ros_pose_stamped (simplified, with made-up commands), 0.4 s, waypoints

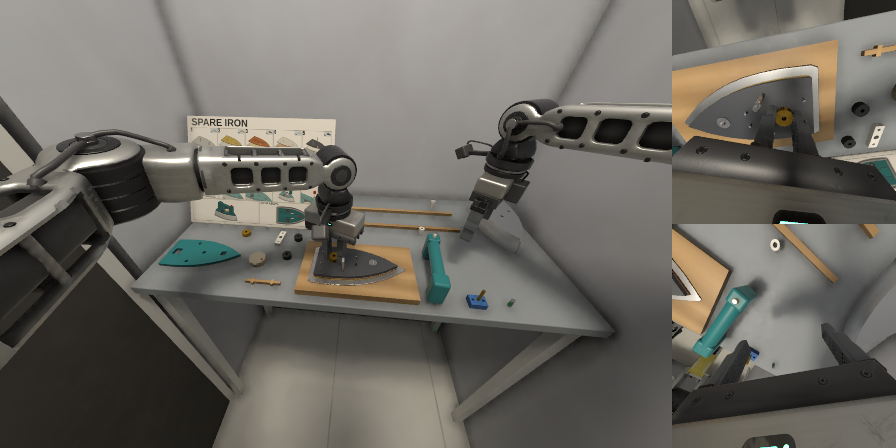R 538 -264 112, 0 1 -100, 76 -65 0, 99. L 478 43 47, 0 1 -100, 40 92 0, 22. Base. Camera 126 8 412, 79 7 -61, 9 -100 0
right_pose: {position: {x: 0.5382, y: -0.2645, z: 0.1125}, orientation: {x: -0.909, y: -0.416, z: -0.002, w: 0.002}}
right_gripper: {position: 0.0995}
left_pose: {position: {x: 0.4776, y: 0.0430, z: 0.0471}, orientation: {x: -0.203, y: -0.979, z: -0.002, w: 0.003}}
left_gripper: {position: 0.0217}
base: {forward: 0.0000, left: 0.0000, turn_left: 0.000}

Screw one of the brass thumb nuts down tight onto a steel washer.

right_pose: {position: {x: 0.5381, y: -0.2645, z: 0.1123}, orientation: {x: -0.909, y: -0.416, z: -0.002, w: 0.002}}
left_pose: {position: {x: 0.4776, y: 0.0430, z: 0.0482}, orientation: {x: -0.441, y: -0.897, z: -0.003, w: 0.004}}
left_gripper: {position: 0.0185}
